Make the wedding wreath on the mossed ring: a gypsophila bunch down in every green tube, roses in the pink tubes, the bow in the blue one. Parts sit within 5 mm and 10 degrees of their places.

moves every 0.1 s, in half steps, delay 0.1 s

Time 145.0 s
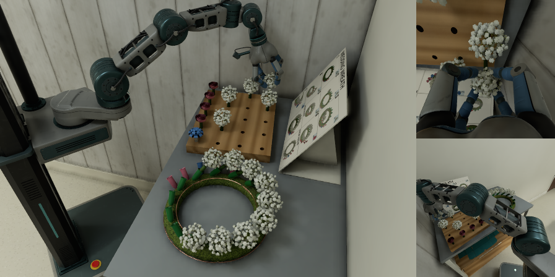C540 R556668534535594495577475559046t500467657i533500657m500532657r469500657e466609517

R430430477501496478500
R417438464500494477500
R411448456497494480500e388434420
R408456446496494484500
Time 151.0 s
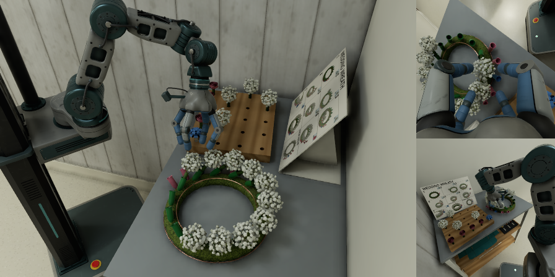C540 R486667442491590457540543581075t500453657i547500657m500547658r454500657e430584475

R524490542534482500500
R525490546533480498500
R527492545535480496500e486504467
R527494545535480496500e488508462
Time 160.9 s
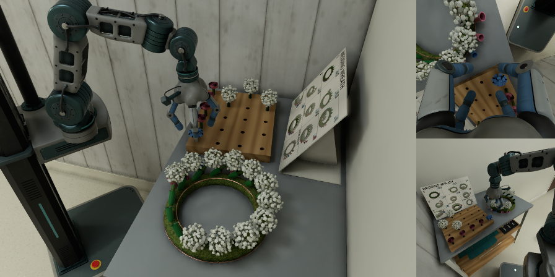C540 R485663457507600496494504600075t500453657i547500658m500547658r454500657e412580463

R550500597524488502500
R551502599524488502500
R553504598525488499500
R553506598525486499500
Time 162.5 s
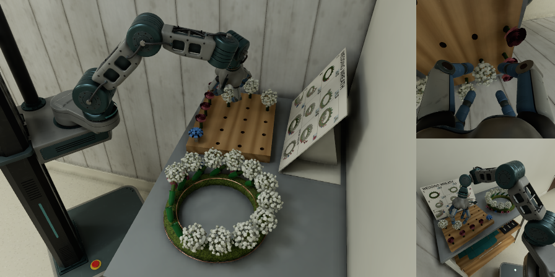C540 R515669518499587550465453581075t500453657i547500658m500547658r454500657e454597474

hold
R501514508500502500500t500505500i494500500m500494500r505500500
R501528515e498510501
R501534519t500505500i494500500m500494500r505500500
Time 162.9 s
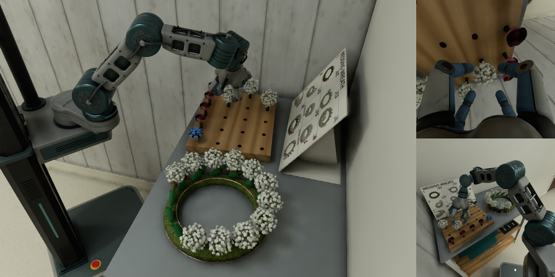C540 R515669519499587550465453581073t500454657i546500658m500546658r454500657e454597474

R502532516t500505500i494500500m500494500r505500500
R501524515t500505500i494500500m500494500r505500500
R500516511t500505500i494500500m500494500r505500500
R499508504t500505500i494500500m500494500r505500500
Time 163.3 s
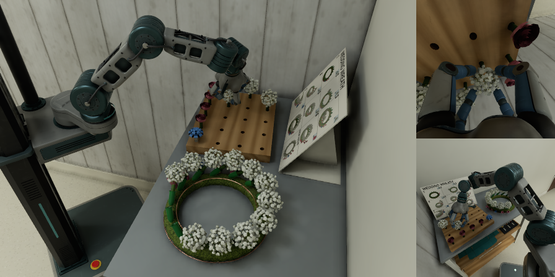C540 R516676522499587550465453581058t500461657i539500658m500538658r461500657e455599475

Rt500505500i494500500m500494500r505500500
Rt500500501i498500500m500499500r505500500
Rt500499500i500500499r505500500
Rt500502499i496500499m500496499r501500500
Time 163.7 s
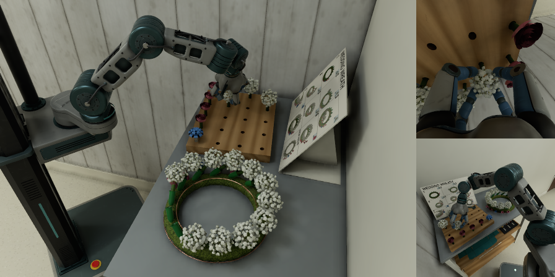C540 R515677523499587550465453581052t500464658i535500658m500535658r467500658e455599475

R500498500t500509497i487500496m500487496r508500497
R500490500t500514495i479500492m500478492r518500493
R500478500t500517494i475500490m500474489r524500490
R500460500i475500489
R501446496499500498500r522500490
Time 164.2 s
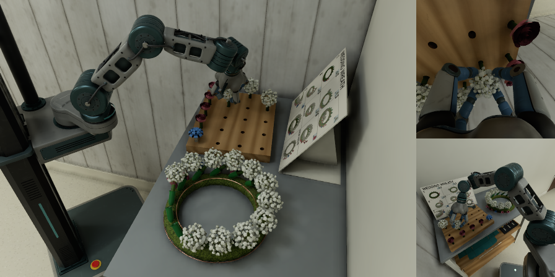C540 R515675523500587550465453581047t500466657i533500658m500533658r469500657e454598475

R499438475492500495500
R496436448484500491500
R487442424476500487500
R477452408472500487500
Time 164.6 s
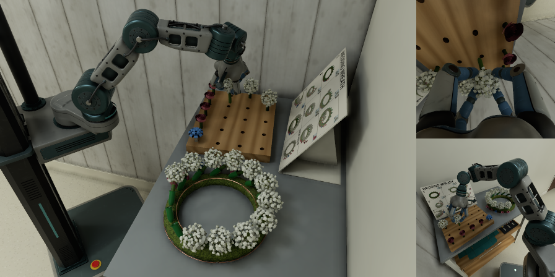C540 R515663517503589545464459584047t500467657i532500658m500533658r469500657e450594474

R466462402472500487500
R463468399472502487500
R460472397472502489500
R458474396473500491500
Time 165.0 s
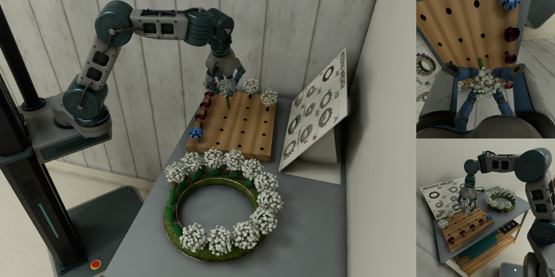C540 R510654497513596527462480590047t500467657i532500658m500533658r469500657e434586469

R457478399475500490500
R454482398475502490500
R452486398477502489500
R452490398478502491500
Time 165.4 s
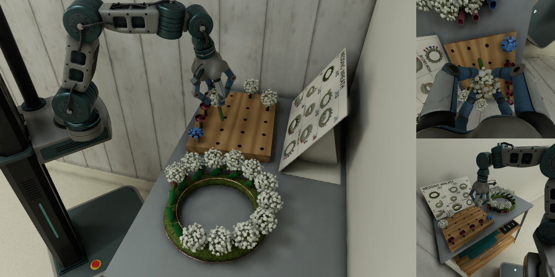C540 R501650475520597510461499592047t500467657i532500658m500533658r469500657e416581465

R450494399478502493500
R448496400479502495500e441494483
R447500400479502495500
R444506399482502496500
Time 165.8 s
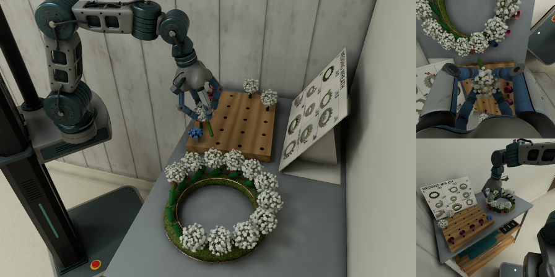C540 R492648456526597497463513592047t500467657i532500658m500533658r469500657e402578461

R443514404482502498500
R440518405485502499500
R437526410485502501500m499475489r520500491
R437536415488502502500
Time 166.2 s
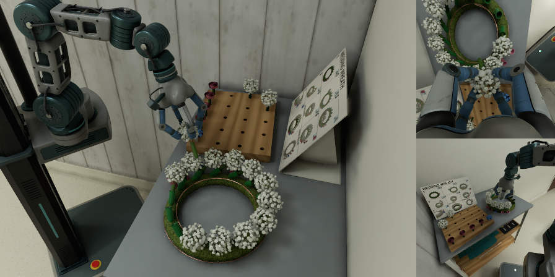C540 R481650435528595485464525590047t500467657i532500658m500533658r469500657e391577459

R442546428491502505500
R447554443495502508500
R458554462497502510500
R470550477499502509500
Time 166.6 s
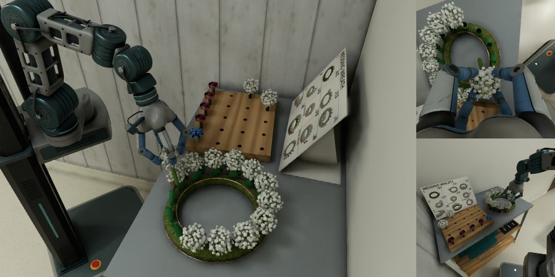C540 R467660416525594477464531588047t500467657i532500658m500533658r469500657e387577457

R481540488500502506500
R492528495501500504500
R497514499
hold
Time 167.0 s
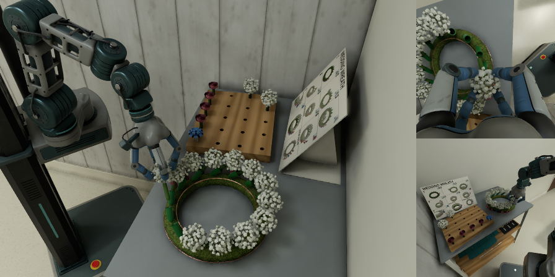C540 R462668413520595477464529589047t500467657i532500658m500533658r469500657e389578455

R500500500
hold
R500500500
R501502497500502500500
R504504494499504503500
R505508490
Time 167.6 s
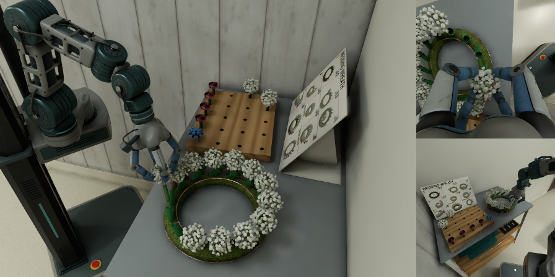C540 R462669413520595477464528589047t500467657i532500658m500533658r469500657e389578455

R507512489499502503500
R503514486
R503514486
R505516483
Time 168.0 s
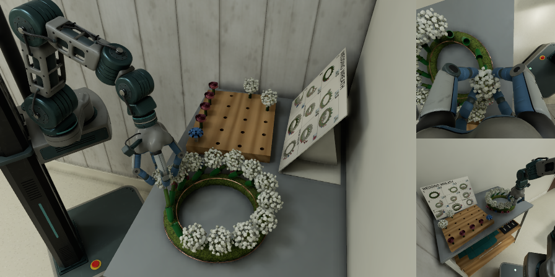C540 R463671410518596476465528589047t500467657i532500658m500533658r469500657e393579453

R506518481
R506520481
R505518483
R502512489e504508488
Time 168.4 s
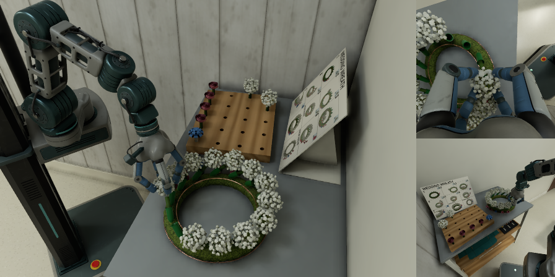C540 R464675407517596477465528589047t500467657i532500657m500533658r469500657e396580451

hold
hold
Rt500515495i475500489m499475489
Rm499475489
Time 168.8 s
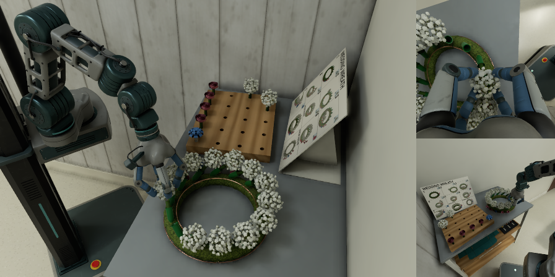C540 R464677405517596476465529589047t500467657i532500657m500533658r469500657e397581450

Rt500511496i481500492m499481492r515500494
R500498500t500504499i493500498m500493498r505500498
Rt500499500i501500500m500501500r499500500
R500496500t500497500i503500500m500503500r497500500
R501494502t500495500i505500500m500505500r495500500
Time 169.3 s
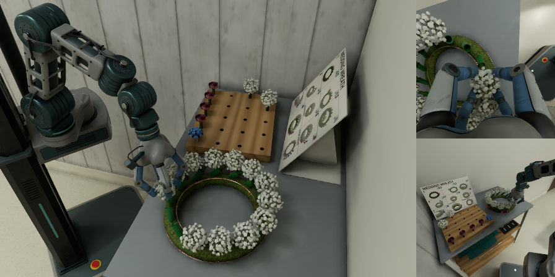C540 R464677405518596476465529589049t500465657i534500658m500534658r468500657e396581450

R499490503t500486500i514500499m500514499r485500500
R498484505t500489500r487500500
R495470508t500494500i508500500m500508500
R495456517502500499500m500502500
